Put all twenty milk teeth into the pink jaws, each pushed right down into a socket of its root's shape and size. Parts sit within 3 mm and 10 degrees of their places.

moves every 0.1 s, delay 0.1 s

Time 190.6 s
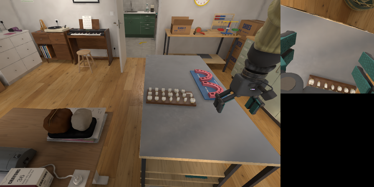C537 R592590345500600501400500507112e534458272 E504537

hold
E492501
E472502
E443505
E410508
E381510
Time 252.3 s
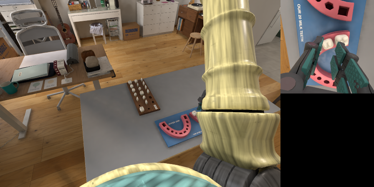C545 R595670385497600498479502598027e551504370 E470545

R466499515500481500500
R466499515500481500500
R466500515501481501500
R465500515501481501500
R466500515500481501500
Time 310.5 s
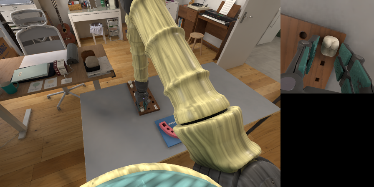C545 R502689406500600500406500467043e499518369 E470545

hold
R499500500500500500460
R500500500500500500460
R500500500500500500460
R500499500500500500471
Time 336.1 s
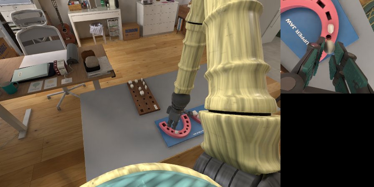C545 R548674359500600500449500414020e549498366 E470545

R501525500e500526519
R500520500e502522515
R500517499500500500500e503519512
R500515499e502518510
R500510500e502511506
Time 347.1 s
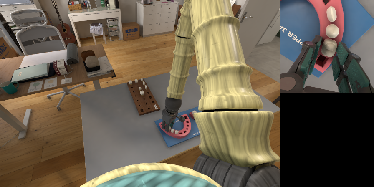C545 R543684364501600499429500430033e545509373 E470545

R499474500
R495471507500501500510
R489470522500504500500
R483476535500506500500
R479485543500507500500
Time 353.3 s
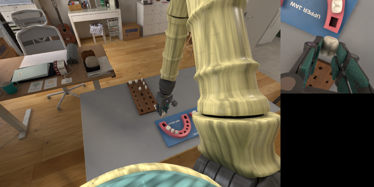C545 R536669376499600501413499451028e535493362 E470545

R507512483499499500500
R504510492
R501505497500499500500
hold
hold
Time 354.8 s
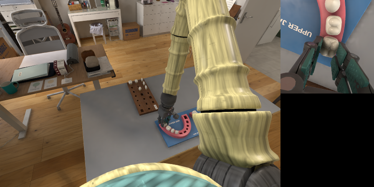C545 R538687372500600499414499449028e541510374 E470545

R500502499500500500510
R500502500500500500509
hold
hold
R500498499
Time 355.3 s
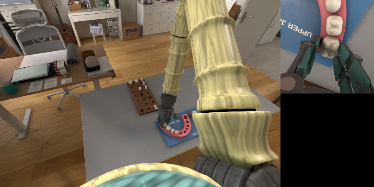C545 R538687372500600499414499449038e541510374 E470545

R499492499
R499485500
R500477500
R499472502500500500490
R494470516500501500500
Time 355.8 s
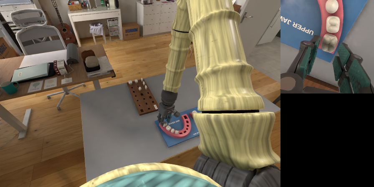C545 R537677373499600500414499449030e539501369 E470545

R490472532500502500500
R486480545500503499500
R485490550500503499500e462501495
R485497553500503500500e466510501
R485499553500503500500
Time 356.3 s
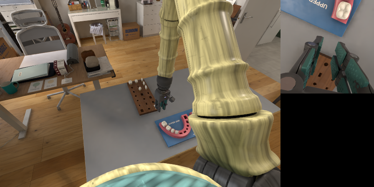C545 R531669399500600499411500454027e523497363 E470545

R485500552500503500500
R485500552501503500500
R485500552501503500500
R485500552501503500500
R485500553501503500500
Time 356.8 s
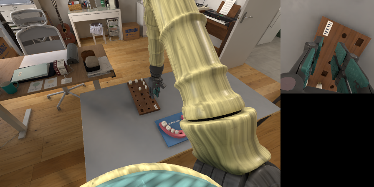C545 R522669427500600499409500459027e510508367 E470545

R485500553501503501500e484526511
R485502552501503501500e486528512
R485504552502503500500
R485507551501503500500
R486511549501503500500
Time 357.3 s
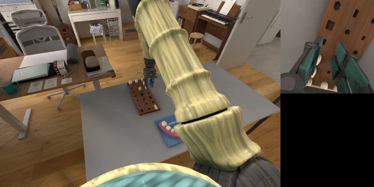C545 R515671453500600499407500464027e503525374 E470545

R490516540501503500500
R493519529501503500500
R496517516
R498514506
R500507501
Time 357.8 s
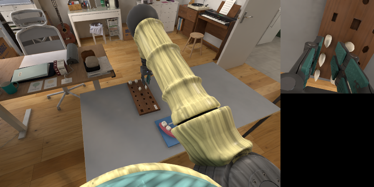C545 R511679467500600499405500467027e502540379 E470545

hold
hold
R500500499
hold
hold
R500512500
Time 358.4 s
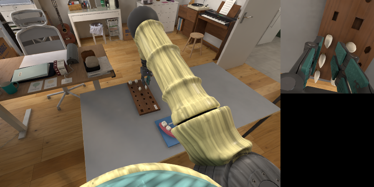C545 R512680467500600500405500468027e502541380 E470545

R501523500e499519505
R501524499e499518504
R500516500e500512503
R500507500
hold
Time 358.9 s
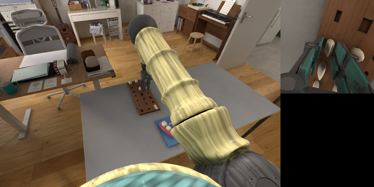C545 R512689467500600500405500468027e502548382 E470545

hold
R499500499501501500473
hold
R500499499500500500500
hold
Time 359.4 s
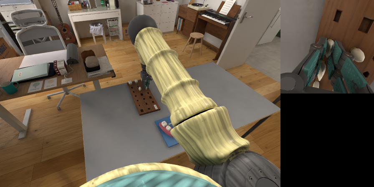C545 R512689467500600501405500468014e502548382 E470545

hold
hold
R500493500
R499484500
R499473500
R500465498500501500500
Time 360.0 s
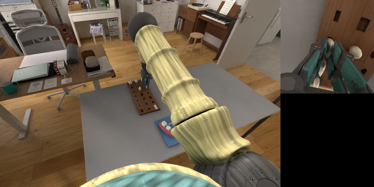C545 R512683467500600501405500468013e502543380 E470545

R504462490500507500500
R509463481500514500500e493464484
R514471470499518500500e493465483
R518481463499518500500e495468484
R520490459499518500500
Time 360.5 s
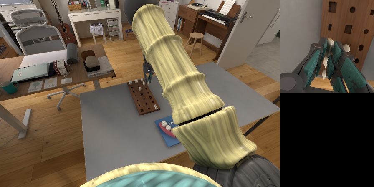C545 R519666453499600501400499495013e500524373 E470545

R521495458499518500500
R521498457499518500500
R521499457500518500500
R521499457499518499500e502482490
R521499457499518499500e502484491
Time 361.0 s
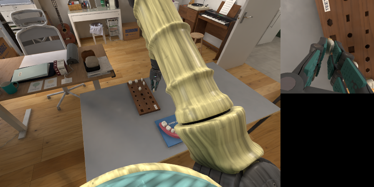C545 R530666430499600501404499529013e503511367 E470545

R521500457499518500500e505484492
R521500457499518500500
R521499457500518500500
R521499457500518500500
R521499457499518500500
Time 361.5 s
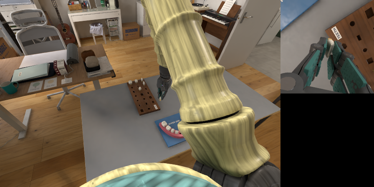C545 R540666409499600501417498556013e511502363 E470545

R521500458499518500500e519487496
R521500458499518500500
R521499458499518499500
R522499457499518499500
R522500457500518500500
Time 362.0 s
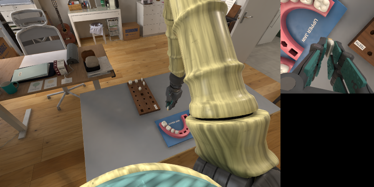C545 R553666383500600501444499583013e527494361 E470545

R522501457500518500500
R522502458500518500500
R520503460499517500500
R518504462499515500500e581504489
R516507466499515500500e574511490
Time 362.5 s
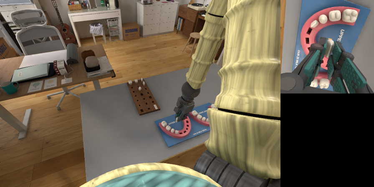C545 R563668362499600501472499596013e571491357 E470545

R513511471500515500500e570518490
R510512480500512499500e555520493
R505511489500507499500
R501507496500504500500
R499503499
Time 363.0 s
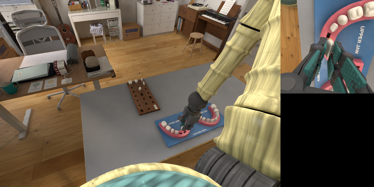C545 R567673354499600501488499599013e597500353 E470545

R499500499
hold
hold
R499508500499500500500
R498521499499501501500
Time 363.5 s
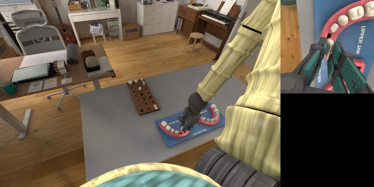C545 R567675355499600500488500599013e598501355 E470545

R499526499
R500522500
R500518499
R498517499500500500500
R498512499
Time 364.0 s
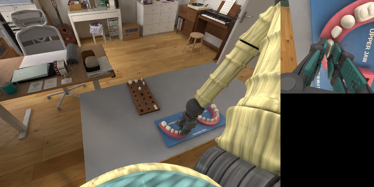C545 R566687354498600500489500599014e609517359 E470545

R499505499
hold
R500502499
R500502499500500500510
R500502499500500500508
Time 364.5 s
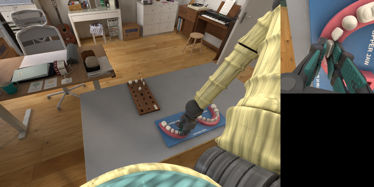C545 R566688354498600500489500599020e610518359 E470545

hold
hold
hold
R500497500
R499490500
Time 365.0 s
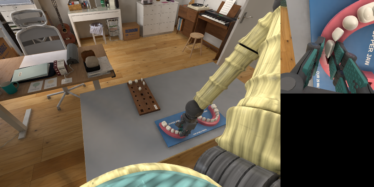C545 R566687354498600500489500599022e609518359 E470545

R499481500
R499473500500500500505
R496472505500497500500e469464493
R492476515500492500500e452466501
R489480522500488500500e431468508
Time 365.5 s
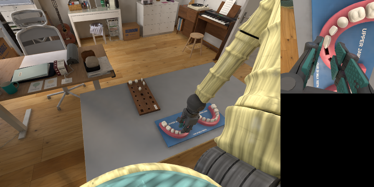C545 R565675357498600500484500599027e594501357 E470545

R486485527500487500500e416474513
R484490532500487500500e409484515
R482494535500486500500e409494513
R480497540500484500500e412502510
R478499545500482500500
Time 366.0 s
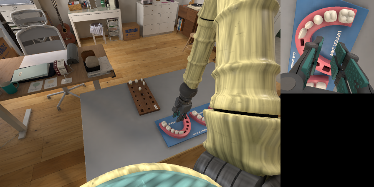C545 R556670375498600499459500591027e547494363 E470545

R477500547500482500500
R476500547501482500500
R478500546501482501500
R478500546501482501500
R478500547501482500500
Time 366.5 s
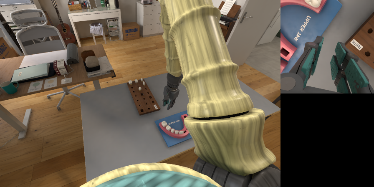C545 R544670400498600499430500572027e517502365 E470545

R477500547501482500500e472517504
R477500547501482500500
R478500546501482500500
R478500546501482501500
R478500547501482501500
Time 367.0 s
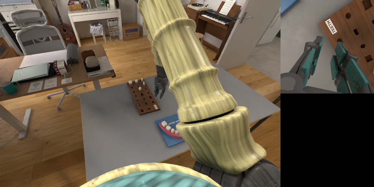C545 R532670426499600499410500544027e505512368 E470545

R478500546501482500500e490521508
R478500546501482500500e491523509
R477500546501482500500e495523510
R477501546501482500500e498524511
R478502546501482500500e500526512
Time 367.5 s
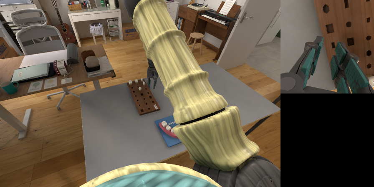C545 R520670451500600499401500512027e501525373 E470545

R478503547501482501500e502529513
R478506546501482501500
R479510544501482500500
R482514537501483500500
R487517527502485501500
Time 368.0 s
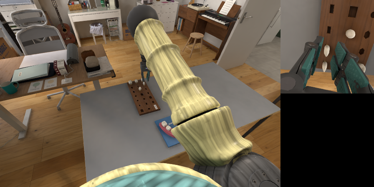C545 R509674475501600499402500478027e502544381 E470545

R493517515502490501500
R497513506501494501500
R499507501
hold
R500500499501500500500
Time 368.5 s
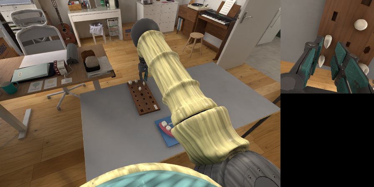C545 R507680479500600500405500468027e505551383 E470545

hold
R499499500
R499501500
R501511500
R502521500
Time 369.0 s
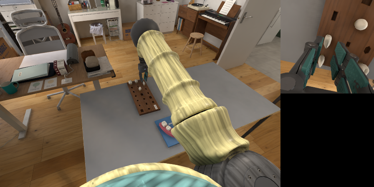C545 R507683480500600500405500468027e505552384 E470545

R501523500
R500516500
R500507499
R500501499
hold
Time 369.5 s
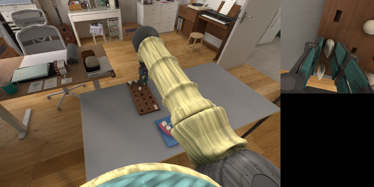C545 R508689480500600500405500468027e505558385 E470545

R500499500500500500473
hold
hold
R499499499
hold
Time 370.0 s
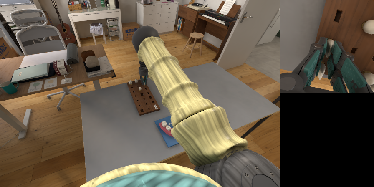C545 R508689480500600500405500468013e505558385 E470545

hold
hold
R500493500
R500484500
R500473500e494481494
R501466497500501499500e494474493
